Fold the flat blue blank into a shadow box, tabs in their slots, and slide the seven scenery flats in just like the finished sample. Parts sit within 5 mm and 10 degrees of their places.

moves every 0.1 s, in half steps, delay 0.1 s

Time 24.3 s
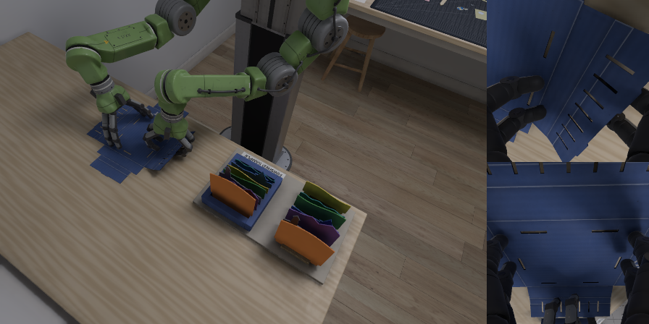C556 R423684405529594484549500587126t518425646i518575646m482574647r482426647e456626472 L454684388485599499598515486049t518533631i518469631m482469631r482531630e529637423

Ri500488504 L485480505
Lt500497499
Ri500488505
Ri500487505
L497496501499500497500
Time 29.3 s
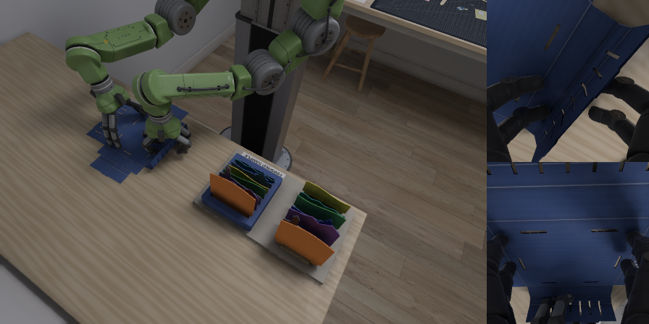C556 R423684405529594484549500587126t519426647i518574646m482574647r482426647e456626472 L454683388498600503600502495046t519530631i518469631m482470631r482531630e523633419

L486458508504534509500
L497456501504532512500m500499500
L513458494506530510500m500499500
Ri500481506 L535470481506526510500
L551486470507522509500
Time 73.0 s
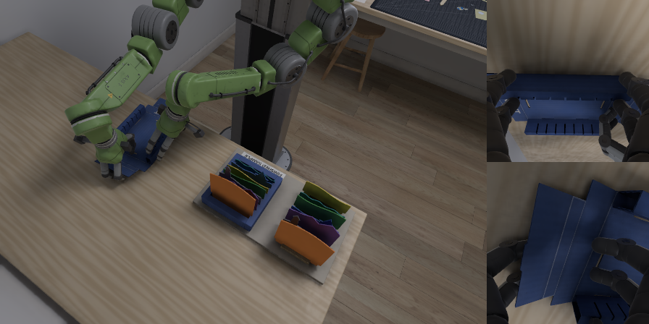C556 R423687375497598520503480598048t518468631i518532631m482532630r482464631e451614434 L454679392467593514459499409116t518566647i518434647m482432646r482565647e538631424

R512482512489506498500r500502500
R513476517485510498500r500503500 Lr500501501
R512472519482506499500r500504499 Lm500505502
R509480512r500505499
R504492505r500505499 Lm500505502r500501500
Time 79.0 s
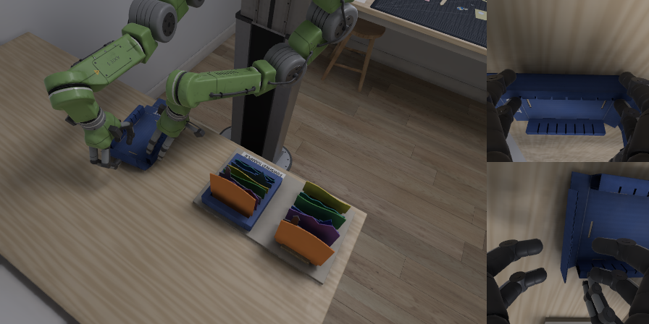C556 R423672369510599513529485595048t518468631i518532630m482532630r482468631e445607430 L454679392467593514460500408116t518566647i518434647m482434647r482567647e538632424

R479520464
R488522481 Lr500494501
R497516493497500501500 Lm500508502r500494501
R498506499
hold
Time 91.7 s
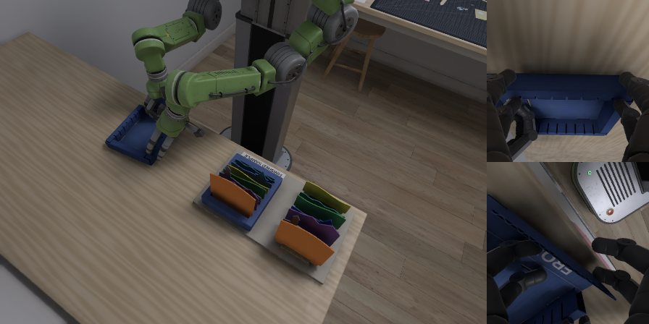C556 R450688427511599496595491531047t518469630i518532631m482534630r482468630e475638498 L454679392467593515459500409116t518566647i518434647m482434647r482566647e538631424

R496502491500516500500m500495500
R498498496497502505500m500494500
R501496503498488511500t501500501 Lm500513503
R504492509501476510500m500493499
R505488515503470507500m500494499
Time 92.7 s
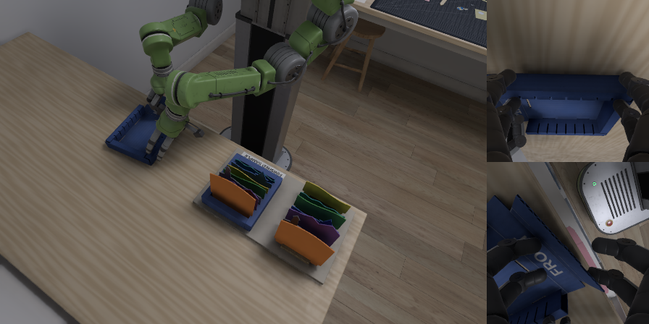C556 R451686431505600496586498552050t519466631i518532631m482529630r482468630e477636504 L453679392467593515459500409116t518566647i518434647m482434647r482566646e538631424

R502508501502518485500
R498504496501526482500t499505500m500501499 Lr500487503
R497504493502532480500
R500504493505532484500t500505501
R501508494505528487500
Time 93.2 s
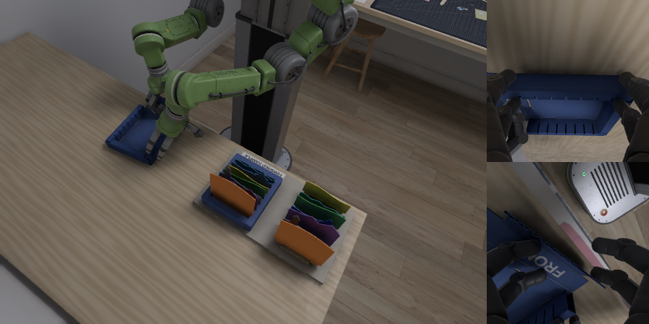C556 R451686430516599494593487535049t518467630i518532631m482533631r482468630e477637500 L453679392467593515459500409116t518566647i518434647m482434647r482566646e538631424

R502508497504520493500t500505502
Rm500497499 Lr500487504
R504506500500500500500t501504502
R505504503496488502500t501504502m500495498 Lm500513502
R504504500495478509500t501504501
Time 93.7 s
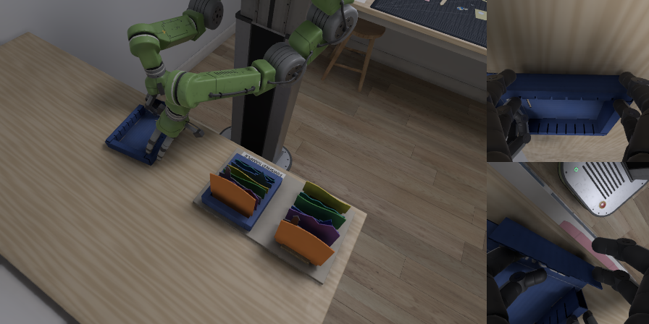C556 R451686430516599494595486529048t518468631i518532631m482534631r482468630e477637500 L454679392467593515459500409116t518566647i518434647m482434647r482566647e538631424

R500504496498472515500
R496502488501472517500t500502501m500496499
R492496479502470515500 Lr500486503
R489486475502468513500t500500501m500499501
R488476474498468511500t500497499m500501501 Lm500512503
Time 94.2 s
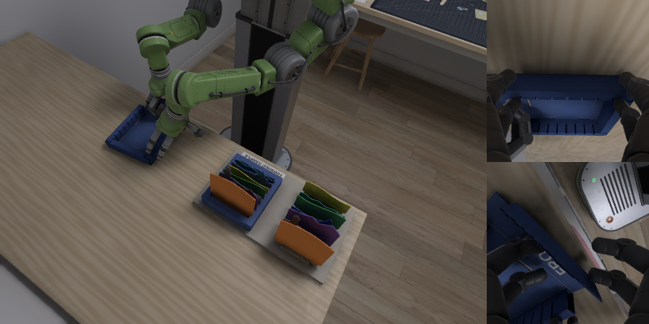C556 R449685427503600497583499556044t519472632i518532631m482530629r482468630e475636499 L454679392467593514459500409116t518566647i518434647m482434646r482566647e538631424

R487470478495466509500m500502501
R489462484494466506500t500497498 Lm500513504
R495456492492466505500 Lr500486502
R500456504490468506500
R507466523490472506500 Lr500487502
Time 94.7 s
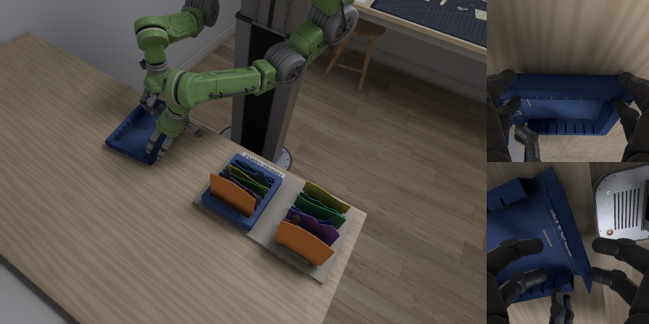C556 R447676423499600491563507577048t519468630i518532631m482531630r482468630e475633499 L453679392467593515459500409116t518566647i518434647m482434646r482565647e538631424

R517480545488476504500
R522496560489482503500
R522508560493492500500
R517518545497496498500
R510524527
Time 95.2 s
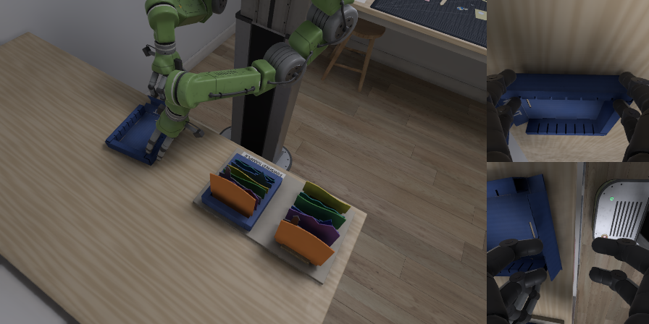C556 R452673436498598482549517585048t519468630i518532631m482531630r482468630e483630517 L454679392467593515459500409116t518566647i518434647m482434647r482566646e538631424

R502522513 Lr500487503
hold
hold
hold
R492510481499502502500
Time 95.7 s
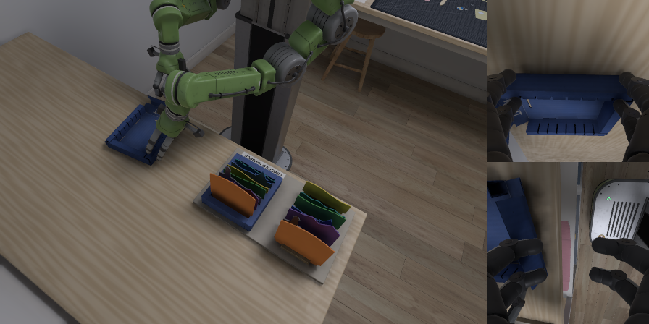C556 R453676439499598482549517586048t519468630i518532631m482531630r482468630e484630519 L454679392467593515459500409116t518566647i518434647m482434647r482566646e538631424

R487520464496502502500
R484526460496502502500
R485526463496504502500
R486526466499508502500
R486526468504514500500
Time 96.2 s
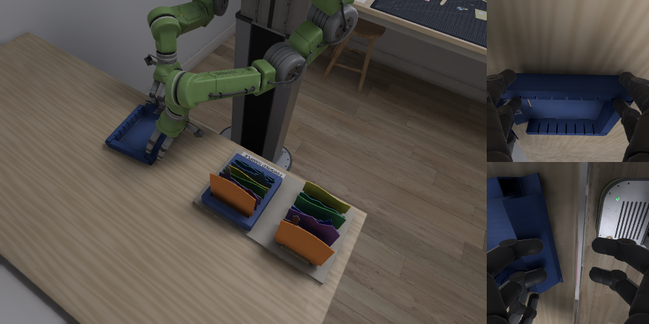C556 R449682430496598479552520583048t519468630i518532631m482531630r482468630e480635512 L454679392467593515459500409116t518566647i518434647m482434647r482566646e538631424

R486524468504518500500t499500501 Lm500512502
R484522467505520499500t499499501
R485518470509522493500t499498502 Lr500487504
R487512471513522487500
R489506475512522479500
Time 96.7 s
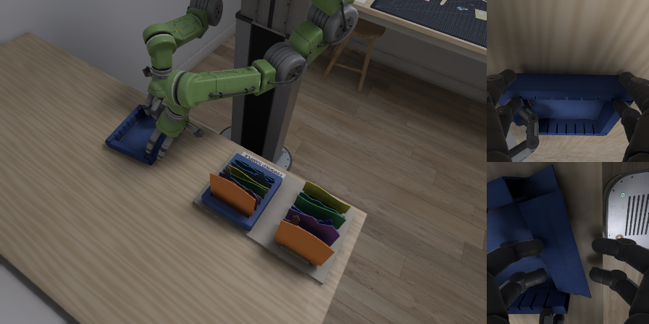C556 R446687423495599486566513574048t518468631i518532631m482532630r482468630e475638500 L454679392467593515459500409116t518566647i518434647m482434646r482566647e538631424

R488504477513524475500
R489500479513522475500 L503528502499500495500r500487503
R491496483509520477500 Lm500511503
R496494491509522482500m500497500 L505528503r500488502
R499494497507524488500t501501499m500496499
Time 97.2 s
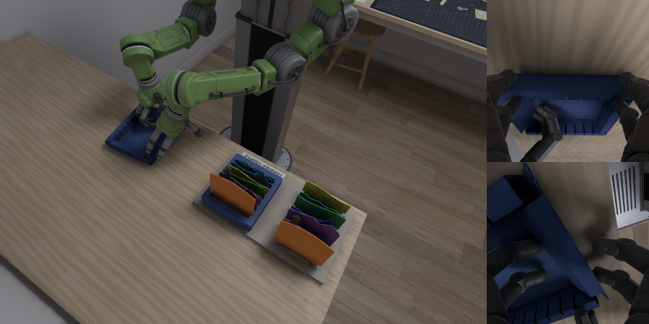C556 R444687418515599496580490559049t518467632i518532631m482535631r482468630e470638487 L454679392467593514459499409116t518566647i518434647m482434646r482565647e538631424

R500498500504520493500m500495499
R502500501502514497500m500494498 Lr500489502
R500498500501510498500t501503499m500493498 Lm500513504
R500498500501510498500t501504499m500493497
R500498500501512498500t500504499m500492497
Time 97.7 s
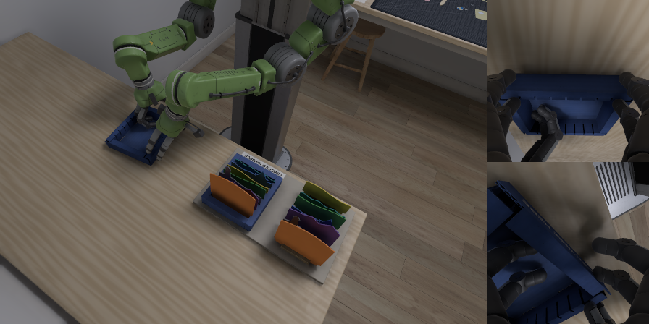C556 R445687419519598496586485548050t519466631i518532631m482534632r482468630e470638487 L454679392467593515458500409116t518566647i518434647m482434647r482565647e538631424

R500498500503512499500 Lr500490502
R500498500501504503500
R500498500499496506500t500504500m500492497
R499500497498492503500
R498500496497492501500
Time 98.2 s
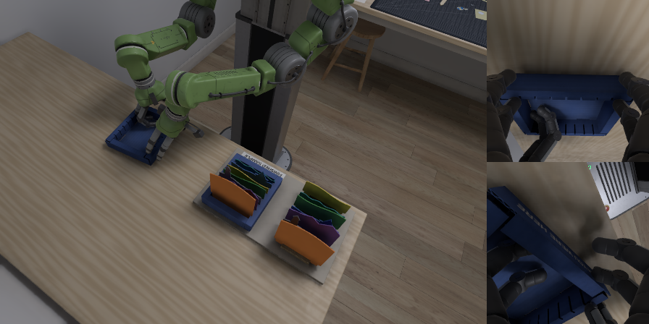C556 R445687419517599496587487548049t519467632i518532631m482533631r482468630e470638488 L454679392467593515458500409116t518566647i518434647m482434647r482565647e538631424

R498500496497492501500t500504500m500493497
R499500497500490500500
R498498499497482501500
R498498499495474501500t500501500m500494498
R499498502494468506500
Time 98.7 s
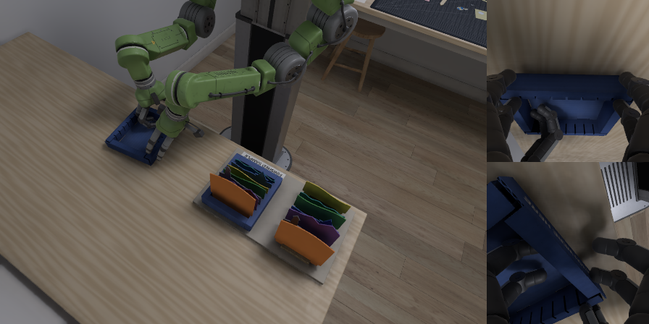C556 R445687419517598495579490560046t519470632i518532631m482530629r482468630e471638488 L453679392467593515459500409116t518566647i518434647m482434647r482566647e538631424

R501496505495464509500t500498499m500497499 Lr500490503
R501494505497464510500m500500501
R502494504498468511500t500498499m500505502 Lm500512502
R502496501499480509500m500505502 Lr500491502
Rm500504501
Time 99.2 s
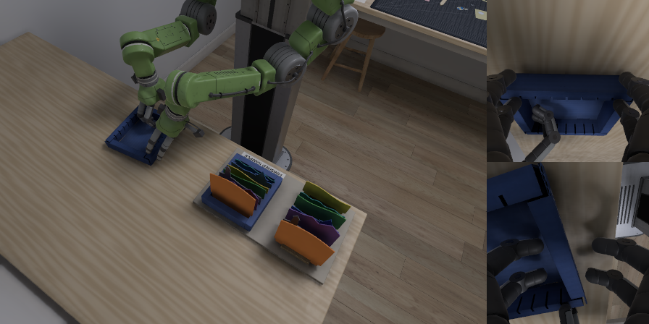C556 R445686420509599496558498581048t519468631i518532631m482529630r482468630e472637491 L454679392467593515459500409116t518566647i518434647m482434647r482566647e538631424

hold
R498502499
R498498499 L505524503
R500480500 L505510503
R500460500 L505492503m500511503
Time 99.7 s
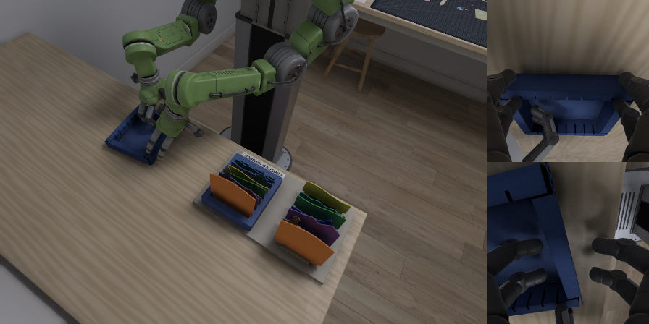C556 R445684420509600496557498582048t519468631i518532631m482531630r482468630e472636491 L454679392468594515459500409116t518566647i518434647m482436647r482566647e538631424

R500444500 L503472502
R502442501 L502456501m500501501r500498501
R502462501 L503468502m500492499r500506499
Lm500491498r500508498
Lm500493498
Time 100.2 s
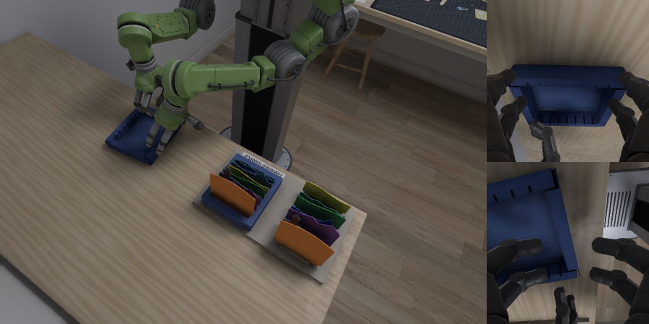C556 R445673420509600496557498582048t519468631i518532631m482532630r482468630e471631489 L454672393469594514459500409116t518566647i518434647m482438648r482563648e537629424

hold
L500500500m500498499
hold
R504500505
R506498506
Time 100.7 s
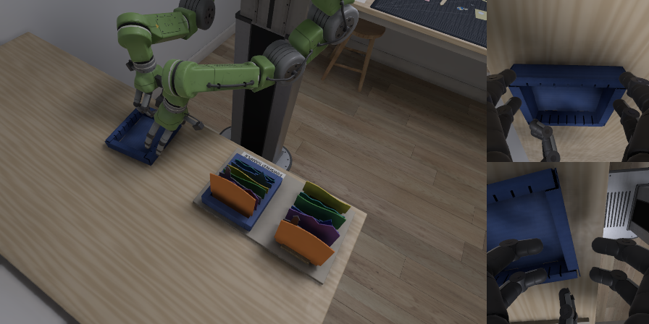C556 R445673420509600496557498582048t519468631i518532631m482532630r482468630e471631489 L454672392469594514459500409116t518566647i518434647m482434647r482566647e537629424

hold
hold
hold
Lt500487501i500512501m500512501r500487501
Lt500469503i500523503m500523503r500477503
Lt500464502i500523502m500523502r500477502
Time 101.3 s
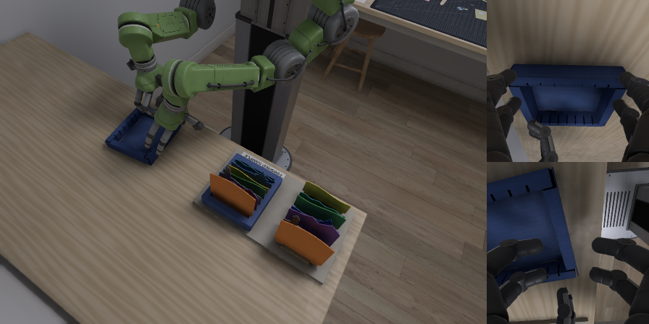C556 R445673420509600496557498582048t519468631i518532631m482532630r482468630e471631490 L454672392469594514459500409091t518551649i518445648m482445648r482554648e537629424

Lt500469498i500521501m500521501r500477500
Lt500481496i500519500m500519500r500477498
Lt500491497i500517500m500517500r500479498
Lt500498499i500516499m500516499
Li500516499m500516499
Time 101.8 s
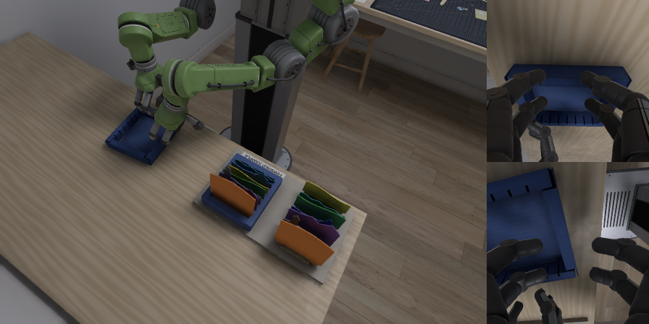C556 R445673420509600496557498582048t519468631i518532631m482532630r482468630e471631490 L454672392469594514459500409029t518519646i518474649m482474649r482522647e537629424

Li500516498m500516498
Li500513498m500513498
hold
hold
R491496499497496501500t500497505i500506508m500506508r500494508 L511472493
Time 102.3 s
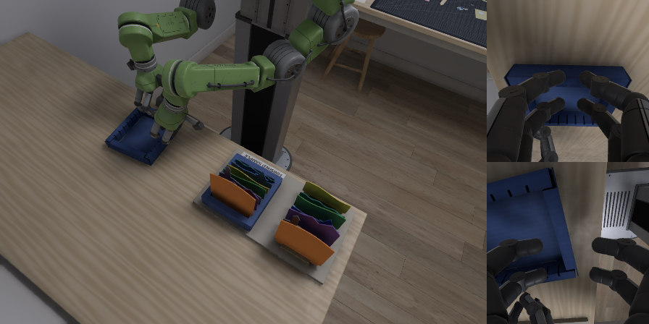C556 R445673420509600496557498582048t519468631i518532631m482532630r482468630e471631490 L454672392469594514459500409013t518520646i518491647m482491647r482520647e537629424

R483490497495490504500t500492511i500512515m500512515r500488515 L524448479i500501500
R477486496494484506500t500484514i500515514m500515514r500485514 L540440464497500501500
R473484495493482508500t500481510i500516508m500516508r500484508 L559446449494500499500
R469482493490480508500t500481505i500516503m500516503r500484503 L568450440492502498500
R467482492489478510500t500483500i500517500m500517500r500483500 L571456435490502497500
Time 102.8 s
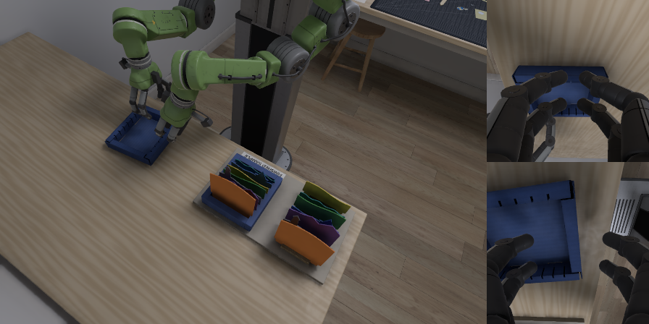C556 R438670418505599491545506589093t519446647i518554647m482554647r482446647e471630488 L466658381469595511459497409012t518520646i518492647m482492647r482520647e540623423

R463478492488478509500t500483500i500517500m500518500r500483500 L573462432488502497500
R457476491489478507500t500486500i500514500m500515500r500486500 L575464433488502497500e512490491
R457476491489478507500i500508500 L575466433489502496500e508496484
R458476492489478507500r500497500 L575468433489500496500e507494481
R458478492489478507500 L575470433490500497500e507490481
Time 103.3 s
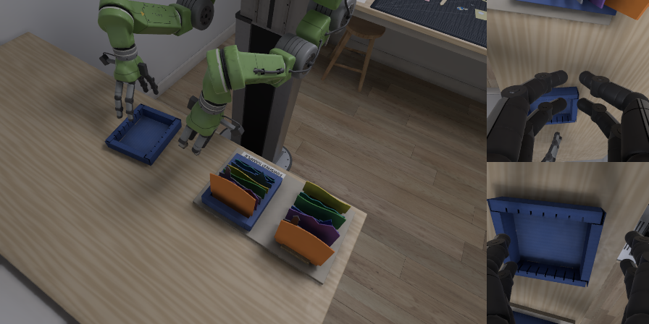C556 R428664416501598482526517595126t519426647i518574647m482574647r482426647e469629485 L484649364471596502457489410012t518520646i518492647m482492647r482520647e543620420

R460478493487478506500e488502486 L578470432489502498500e509488477
R460478493487478506500e483504485 L579474433488502497500e508488475
R459480494488478504500e481502484 L579476433489502496500e510488476
R460480493486478503500 L579476433489500496500
R462480494486476503500 L580480436488500497500
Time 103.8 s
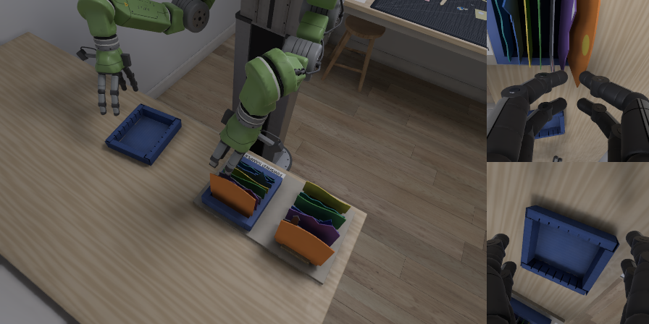C556 R417659413502596471505529596126t519426647i518574647m482574647r482426647e464629481 L504642345472596493456481412012t518520646i518492647m482492647r482520647e546617413

R460478493486478503500 L582484437488502497500e513498470
R460478493487478502500 L583486435486502496500
R462478494487478502500 L584490438486500496500
R466478494487480502500 L584492438485500498500
R476482497488482500500 L585498439485502498500
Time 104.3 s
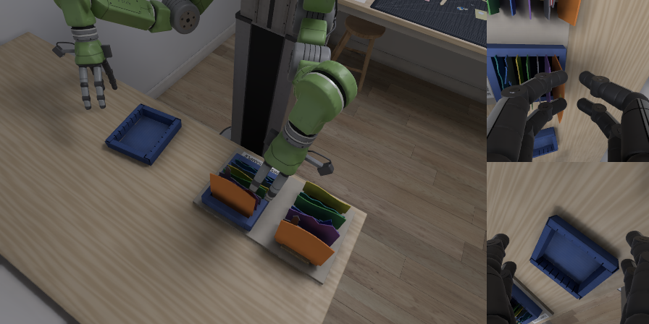C556 R406653410508592460484540590126t519426647i518574647m482574647r482426647e456627477 L527639327474595482455472415012t518520646i518492647m482492647r482520647e551616404

R487482499490484501500 L584502441483502497500
R495486501493488500500 L582512444484502495500
R499490502496492500500 L576522447486500496500
R499494502497494501500 L555536463489500498500
L532544477
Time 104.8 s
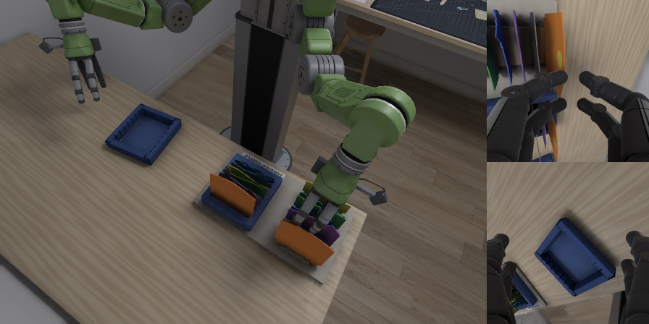C556 R403650409513589455473546585126t519426647i518574647m482574647r482426647e454626477 L548642311475592471452462420012t518520646i518492647m482492647r482520647e557619397

L512530491
L503510499
hold
hold
hold
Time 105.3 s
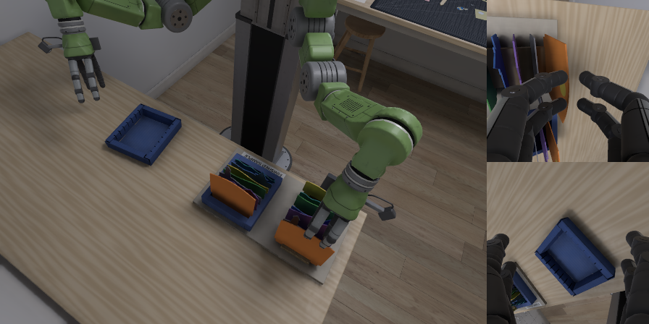C556 R403649409513589455473546584126t519426647i518574647m482574647r482426647e454626477 L551648308475592470452461421012t518520646i518492647m482492647r482520647e558621398

hold
L501498503
L500496504
R501498503
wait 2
L499520502500498500500
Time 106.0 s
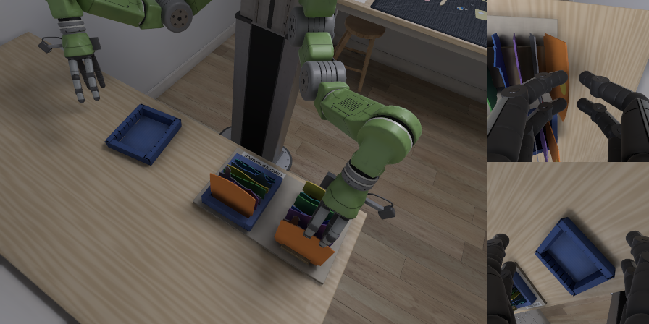C556 R403649409513589455473546584126t519426647i518574647m482574647r482426647e454626477 L551647309475592470452461421012t518520646i518492647m482492647r482520647e558621398

L499538502
L500534504
L503520507
L503510507
hold
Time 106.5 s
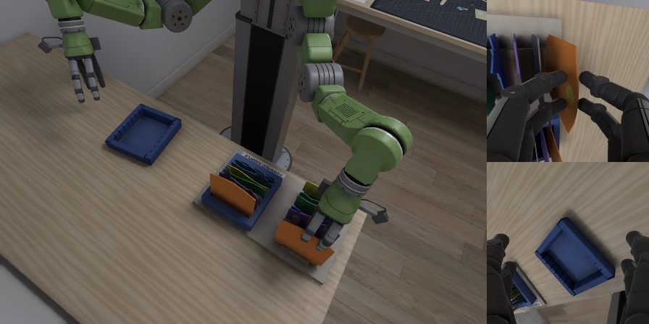C556 R403649409513589455473546584126t519426647i518574647m482574647r482426647e454626477 L551654309476592470453462421012t518520646i518492647m482492647r482520647e558624400

hold
hold
Lt500497500i500507497m500507497r500497499
hold
Lt500497500i500507497m500507497r500497500
Li500505497m500505497
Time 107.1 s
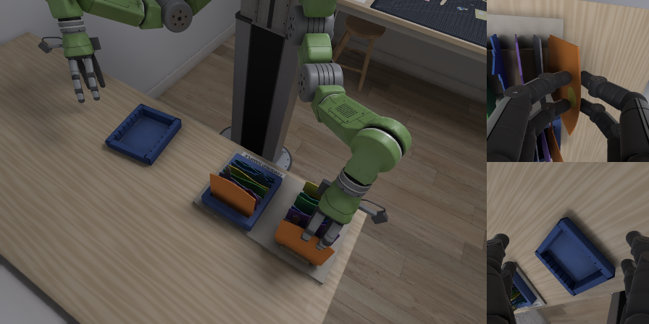C556 R403649409513589455473546584126t519426647i518574647m482574647r482426647e454626477 L551654309476592470453461421003t518517646i518498644m482498644r482517646e558624400

hold
Lm500503498
Li500503498m500503498
Lt500498500i500504497m500504497
Li500504497m500505497
Lt500497500i500505497m500505497r500498499
Li500505497m500505497
Lt500496499i500505497m500505497
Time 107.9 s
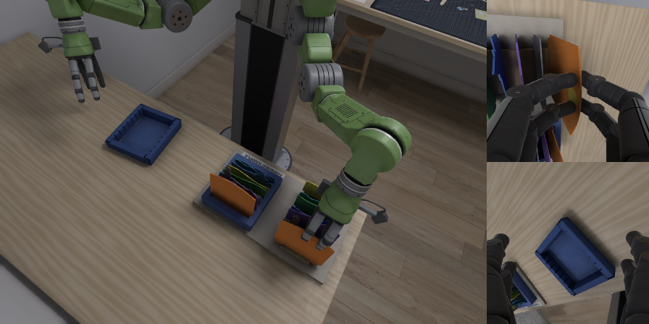C556 R403649409513589455473546584126t519426647i518574647m482574647r482426647e454626477 L551654309476592470453461421000t518517647i518503640m482503640r482517647e558624400

L501496503t500496498i500504497
L501484503r500497498
L498472503
L487456506
L471444510
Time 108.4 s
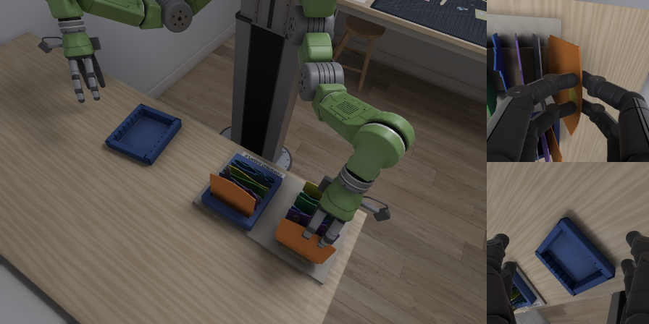C556 R403649409513589455473546584126t519426647i518574647m482574647r482426647e454626477 L550649310476592469453461421000t518516647i518503640m482504640r482518646e557622399

L442446519502498501500
L416454527502496501500
L404466531
L401476534500496500500
L398482535
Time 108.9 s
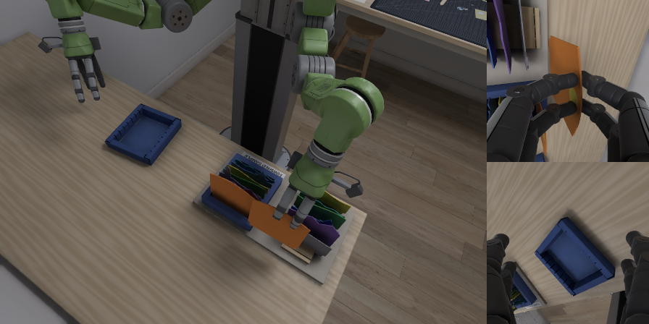C556 R403649409513589455473546584126t519426647i518574647m482574647r482426647e454626477 L528638316477592469455462419000t518516647i518503640m482504640r482518646e550620402

L400484536502498501500
L401486541502498501500
L404488548500496500500
L406488551
L409488555502498501500
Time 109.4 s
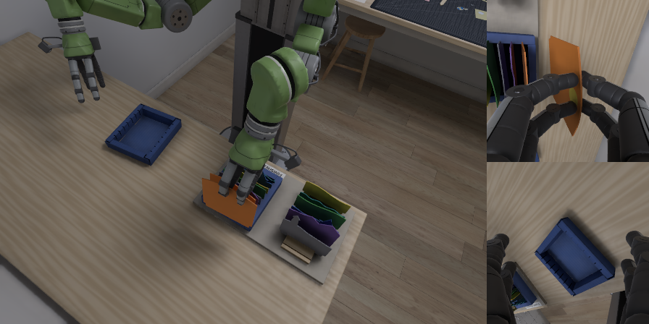C556 R403649409513589455473546584126t519426647i518574647m482574647r482426647e454626477 L501635328479592468458462418000t518516647i518503640m482504640r482518646e541620406

L411490559502498501500
L414492563
L414492565500498500500
L418492567502498501500
L419492570501498503500
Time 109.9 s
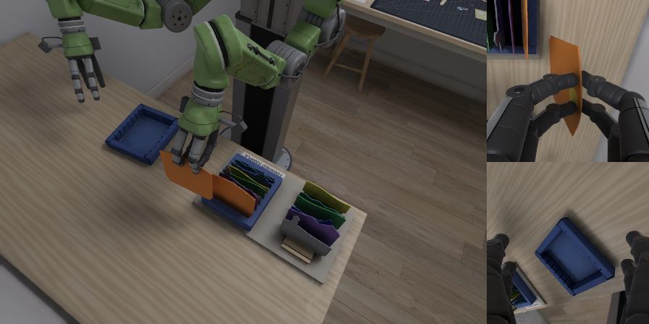C556 R403649410513589455473546584126t519426647i518574647m482574647r482426647e454626477 L475633347479593469460463416000t518516647i518503640m482504640r482518646e533619411

L420492571501498503500
L423494575502498501500
L424494576500498500500
L425498574500498500500
L424498573502498501500
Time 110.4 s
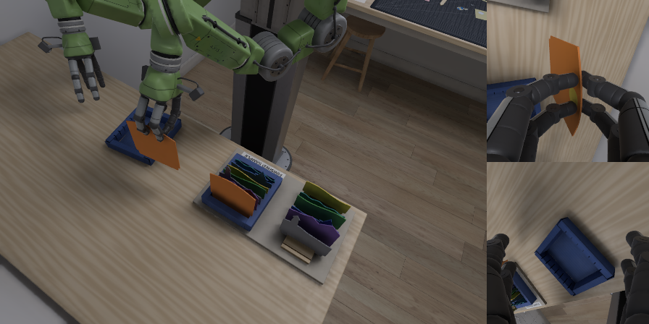C556 R403649410513589455473546584126t519426647i518574647m482574647r482426647e454626477 L456632365480593468462463416000t518516647i518503640m482504640r482518646e523618417

L424502573502498501500e460486520
L425506574502498501500
L429514572501498503500
L435526566
L452538548
